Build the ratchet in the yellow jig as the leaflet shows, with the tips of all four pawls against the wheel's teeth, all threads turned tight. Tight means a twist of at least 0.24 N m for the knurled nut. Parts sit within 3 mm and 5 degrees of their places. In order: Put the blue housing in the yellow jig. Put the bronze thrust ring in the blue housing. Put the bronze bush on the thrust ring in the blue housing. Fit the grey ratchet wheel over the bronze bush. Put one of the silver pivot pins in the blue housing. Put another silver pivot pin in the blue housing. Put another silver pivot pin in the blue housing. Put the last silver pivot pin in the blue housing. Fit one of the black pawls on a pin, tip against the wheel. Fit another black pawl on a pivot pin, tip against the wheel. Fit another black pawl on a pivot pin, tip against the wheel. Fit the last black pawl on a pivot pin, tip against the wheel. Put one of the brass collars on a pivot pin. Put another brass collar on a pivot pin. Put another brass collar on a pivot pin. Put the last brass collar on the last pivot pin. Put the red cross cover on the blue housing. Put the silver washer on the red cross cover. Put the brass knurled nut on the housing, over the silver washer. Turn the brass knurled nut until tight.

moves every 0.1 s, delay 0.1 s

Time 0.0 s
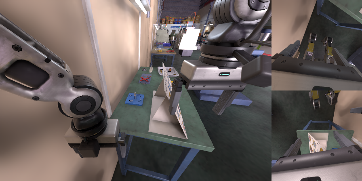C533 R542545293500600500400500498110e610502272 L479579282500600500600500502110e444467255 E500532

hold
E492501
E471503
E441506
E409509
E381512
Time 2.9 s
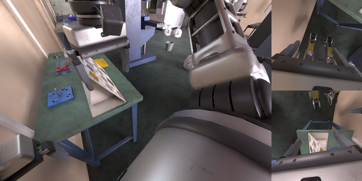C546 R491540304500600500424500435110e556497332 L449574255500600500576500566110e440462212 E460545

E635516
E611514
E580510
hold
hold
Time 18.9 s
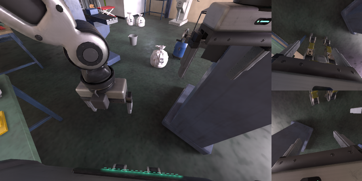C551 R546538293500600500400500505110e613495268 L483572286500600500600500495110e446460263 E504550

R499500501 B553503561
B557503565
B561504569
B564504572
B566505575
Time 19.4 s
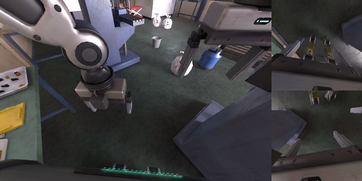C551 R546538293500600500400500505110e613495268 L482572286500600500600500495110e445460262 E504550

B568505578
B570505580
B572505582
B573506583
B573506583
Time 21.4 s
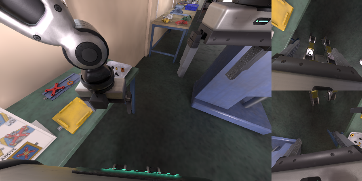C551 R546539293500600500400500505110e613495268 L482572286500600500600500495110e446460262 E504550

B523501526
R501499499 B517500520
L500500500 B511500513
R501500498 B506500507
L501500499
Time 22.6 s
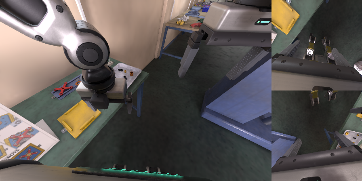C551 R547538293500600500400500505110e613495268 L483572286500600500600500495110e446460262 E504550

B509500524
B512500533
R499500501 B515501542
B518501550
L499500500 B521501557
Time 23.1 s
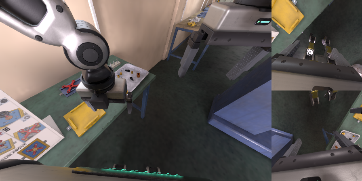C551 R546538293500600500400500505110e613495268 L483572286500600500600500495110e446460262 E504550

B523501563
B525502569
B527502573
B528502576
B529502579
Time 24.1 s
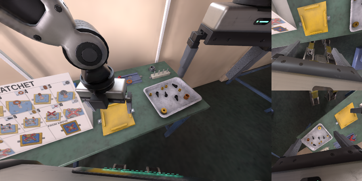C551 R546538293500600500400500505110e613495268 L482572286500600500600500495110e446460262 E504550

B525502569
B523502564
B521501558
B519501551
B516500543
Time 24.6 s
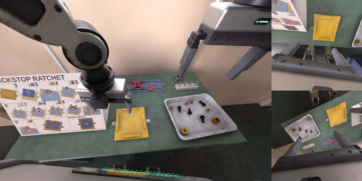C551 R546538293500600500400500505110e613495268 L482572286500600500600500495110e446460262 E504550

B512500534
R501500499 B509500525
L501500499 B506500516
L501500500 B503500507
hold
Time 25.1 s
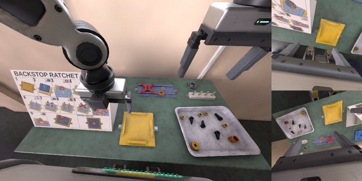C551 R547539293500600500400500505110e613495268 L483572286500600500600500495110e446460262 E504550

hold
hold
hold
L495492508500500500496e483503504
L489483518500500500490e464507508
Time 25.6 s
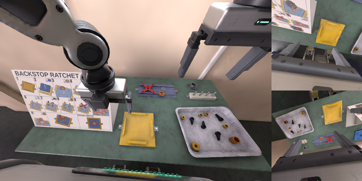C551 R546539293500600500400500505110e613495268 L483572286500600500600500495110e446460262 E504550

L483476527e451512509
L479471533500500500494e447518510
L478468535e449523510
L478469536500500500493e456526512
L477473538e464528514
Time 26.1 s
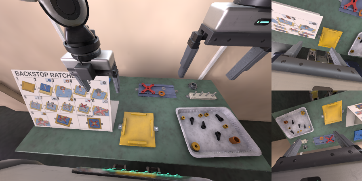C551 R547539293500600500400500505110e613495268 L473559301500600500600500495094e421468267 E504550

L475478541500500501494e472529517
L474488543e479531520
L475498544501500500494e483533522
L476511543e487535524
L477522541500500500493e491535523
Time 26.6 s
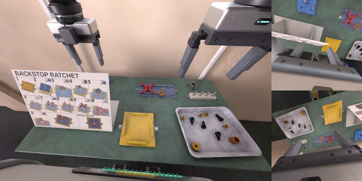C551 R547538293500600500400500505110e613495268 L460549323500600500600500495075e405485276 E504550

L480531536e497529520
L483537533501500501494e501524517
L485540531e501527517
L486542529501500500494
L486542529
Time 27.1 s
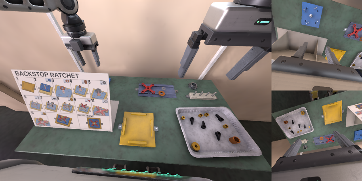C551 R546538293500600500400500505110e613495268 L448566343500600500600500495062e403501287 E504550

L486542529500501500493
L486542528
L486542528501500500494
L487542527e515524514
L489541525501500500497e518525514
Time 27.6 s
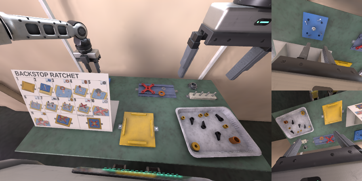C551 R546539293500600500400500505110e613495268 L440590358500600499600500495043e408516296 E504550

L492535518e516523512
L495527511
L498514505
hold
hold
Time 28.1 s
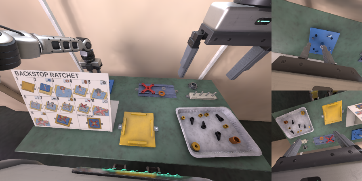C551 R547538293500600500400500505110e613495268 L435606366500600499600500495040e415526302 E504550

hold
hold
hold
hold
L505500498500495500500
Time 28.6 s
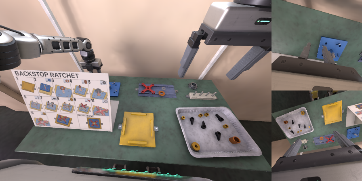C551 R546538293500600500400500505110e613495268 L435606366500600500600500495040e415526302 E504550

L510500495500490500500
L515500492500486500500
L517500489500483500500
L519500488500482500500
L518500489500482500500e499500500
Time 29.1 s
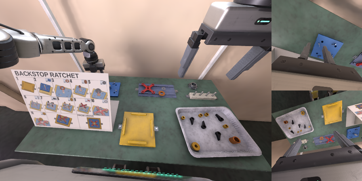C551 R546538293500600500400500505110e613495268 L441606363500600500599500515040e415524301 E504550

L515501492500485500500e499501499
L510501494500489499500e500498500
L506500497e501499501
hold
hold
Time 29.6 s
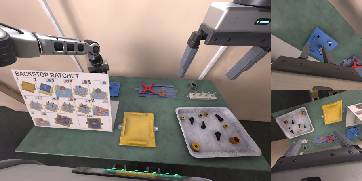C551 R546538293500600500400500505110e613495268 L448606359500600500593500537040e415523301 E504550

L499500500500500500500
hold
hold
hold
L504500498500497500500
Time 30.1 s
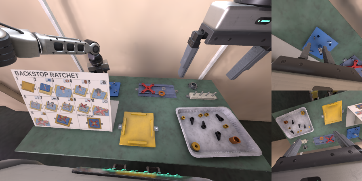C551 R546538293500600500400500505110e613495268 L448606359500600500593500537040e415523301 E504550

L509500495500494500500
L513500492500492500500
L515500491500490500500
L514500492500491500500
L510500495500494500500
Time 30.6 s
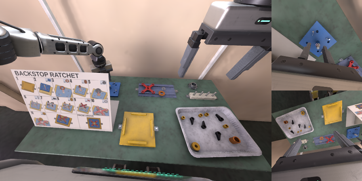C551 R546538293500600500400500505110e613495268 L454606356500600500587500550040e416522302 E504550

L505500498
L501500499
hold
hold
hold
L500502500499496500500
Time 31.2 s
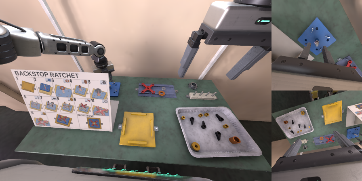C551 R546538293500600500400500505110e613495268 L456606355500600500585500553040e416522302 E504550

L500503500499493500500
L501504500500492500500
L501504500500492500500
L500506500500492500500
L500509500500493500500
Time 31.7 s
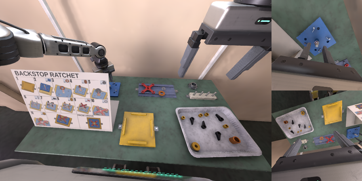C551 R546538293500600500400500505110e613495268 L456608355500600500577500563040e417523302 E504550

L500516500e504506502
L500522500e506509503
L500523500500500500500
L500520500
L500511500
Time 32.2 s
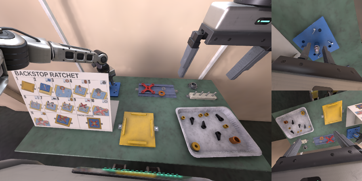C551 R547538293500600500400500505110e613495268 L456618354500600499574501567040e419527304 E504550

hold
hold
L500500500500500500460
hold
hold
hold
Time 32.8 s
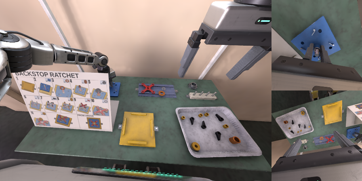C551 R546538293500600500400500505110e613495268 L456620355500600499574500567019e420529304 E504550

hold
hold
L500486500
L502473500500501500500
L513468501501507500500
L525473499500513500500
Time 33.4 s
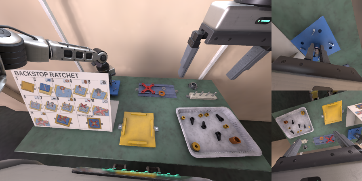C551 R547538293500600500400500505110e613495267 L457613354500600499576500565020e419526303 E504550

L535482499500517500500
L540490500500518500500
L542496498500519500500
L542497496500519499500
L541497491501518499500e525500506
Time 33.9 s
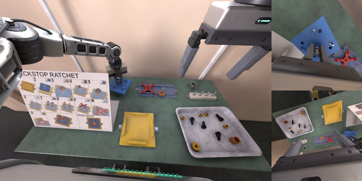C551 R546538293500600500400500505110e613495267 L477607354500600499593501537020e429524307 E504550

L538498485501518500500e523499505
L535497478500518500500e518497503
L530498472500518500500e511495501
L524498467500519500500e506493500
L519498462499519500500e504493500
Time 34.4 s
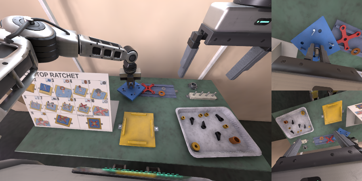C551 R546539293500600500400500505110e613495267 L496608343500600500600500503020e439524309 E504550

L513498460500518500500e499491499
L510497459500518499500e498491499
L506498459499518500500e499492499
L505498458500518500500e501492499
L505498458500518500500
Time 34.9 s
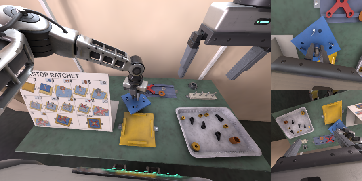C551 R546539293500600500400500505110e613495268 L502608321499600500595500468020e440520308 E504550

L504498458499518500500
L504498458500519500500
L504499458500519500500
L504502460500518500500e515497500
L504506463499516500500e518500500
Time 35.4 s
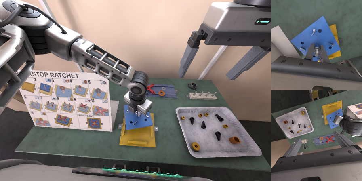C551 R547538293500600500400500505110e613495268 L505608298500600500577500437020e442518308 E504550

L503510474499513500500
L502512485500510500500
L500508494500506500500
hold
hold
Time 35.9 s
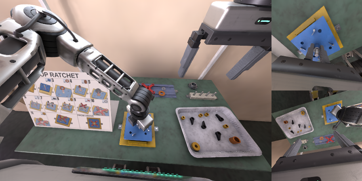C551 R546538293500600500400500505110e613495268 L506613288500600500564500423020e449520309 E504550

hold
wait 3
L500499500
L500501500
L500503500
L500503499
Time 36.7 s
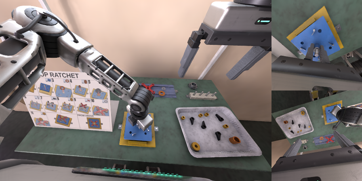C551 R546538293500600500400500505110e613495268 L506614289500600500564500423020e449521309 E504550

L500503499
L500503500
L500503500
L500503500
L500501500
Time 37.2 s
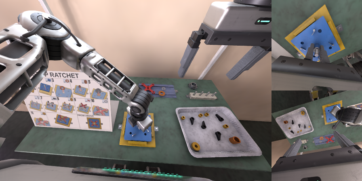C551 R546538293500600500400500505110e613495268 L506617288500600500564500423020e449523309 E504550

L500500500
hold
hold
L500498500
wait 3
R500510508500504500496 L500500500500500500510
R500521517500509500490 L500498500
R500532526500514500500 L500487500
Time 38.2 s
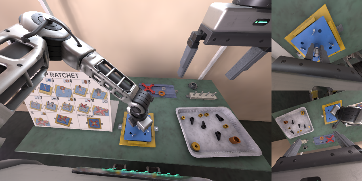C551 R547540294500600500400500508106e613496268 L506617289499600500564500423026e449523309 E504550

R501539532500517500493 L500475500
R501542535500518500500e493512517 L498473500
R500542536501518500493e491511517 L496475501
R500542536501519500500 L488478503
R500543536500519500493 L478478506
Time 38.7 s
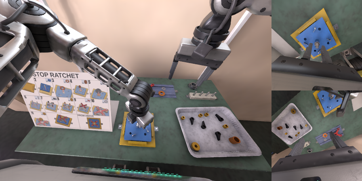C551 R546561311500600500407500537086e610502277 L505606289500600500564500423030e446516308 E504550

R500543536500519500500 L468474509
R500543536501518500494 L461470512e452477484
R500543535501518500500 L459467512
R500543534501519500493 L459467512
R500545531501519500500 L459467512
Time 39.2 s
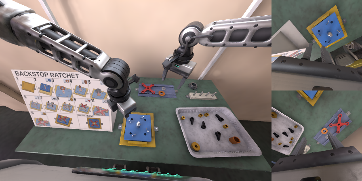C551 R546584331500600499426501567073e602513288 L488591294500600500564500423030e423505301 E504550

R500548528501519500493e480522516 L459467512
R500550523501518500500e482525513 L459467512
R500549517501518500497e483527511 L459466512
R500541510501515500500 L459466512
R500530505501510500500 L459467513e470504466
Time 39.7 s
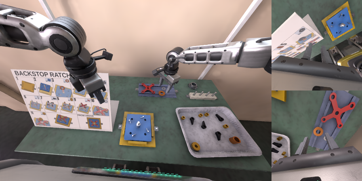C551 R546610344500600499454501589056e592526296 L465572300500600500564500423030e397502282 E504550

R499515502500505501500 L459467513e476504469
L458467513
R500500500 L458468514
L460469514
L467475512
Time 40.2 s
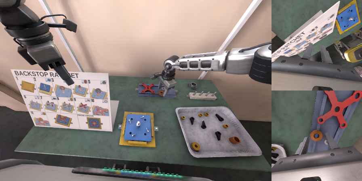C551 R546619345500600499463500593056e589531297 L443554306500600500564499423030e384507265 E504550

L476483509
L487491506
hold
hold
hold
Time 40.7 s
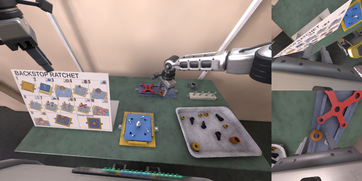C551 R546619345500600500462500593056e589531297 L432546310500600499564500423030e382509261 E504550

R500507500501500499500
R501513499
R501511499
hold
hold
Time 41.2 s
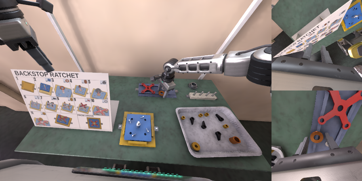C551 R547622345500600500463500593056e589533297 L432546310500600500564500423030e382508261 E504550

R499500500500500500460
R499500500500500500460
R500500500500500500460
R500500500500500500490
R500500500500500500490
R500500500500500500490
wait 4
R500485499
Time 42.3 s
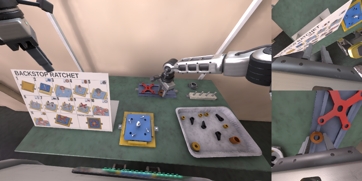C551 R547622345500600500462500593043e589533297 L432546310500600500564500423030e382508261 E504550

R498471497
R492463490
R485464479
R478472470
R473482463
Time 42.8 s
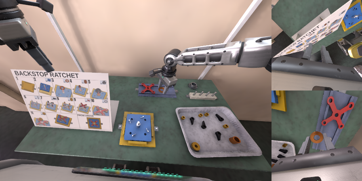C551 R542607339500600501462499593043e592524296 L432546310500600500564500423030e382508261 E504550

R470491459
R468496458
R468499457e487491505
R469499458
R469500458
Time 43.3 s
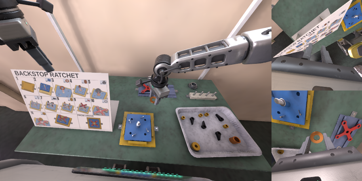C551 R526603316501600501462499593043e589518296 L432546310500600500564500423030e382508261 E504550

R468500458
R468501457
R470502459
R476504467
R483506477
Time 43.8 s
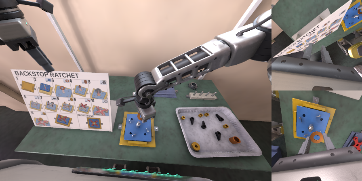C551 R509603293501600501462500593043e575517301 L432546310500600500564500423030e382508261 E504550

R491504488
hold
hold
hold
hold
